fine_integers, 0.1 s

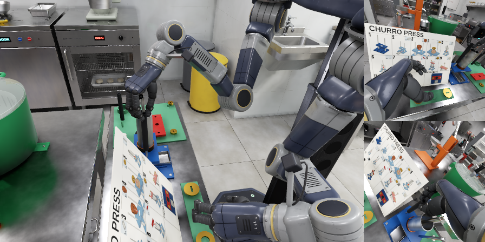R 526 19 263, 1 13 -99, 85 52 7, 8, tips 15 36 125, 24 59 126, 7 59 125, -10 43 56, -22 42 51. L 387 287 191, 7 -74 -67, -100 -9 0, 59, tips 15 -9 124, 23 -84 125, 6 -84 125, -10 -41 66, -21 -39 60. Base. Camera 532 580 643, -17 -79 -59, -98 18 4
52564,1858,26312,-14964,-26917,-1812,842,1483,3558,12464,2365,5938,12587,671,5862,12530,-1008,4316,5574,-2218,4189,5061,38662,28668,19128,18161,-16517,8102,5947,1464,-928,12431,2327,-8377,12515,623,-8373,12535,-987,-4062,6560,-2150,-3863,5954,0,0,0

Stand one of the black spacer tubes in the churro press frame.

52595,1893,24050,-14969,-26934,-1834,0,1683,5365,11849,2204,4964,12245,620,5045,12126,-1018,4337,5562,-2157,4190,5130,38652,28680,19145,18167,-16519,8098,5916,1471,-849,12430,2326,-8392,12515,622,-8448,12509,-989,-4070,6514,-2126,-3859,5960,7,-9,-2
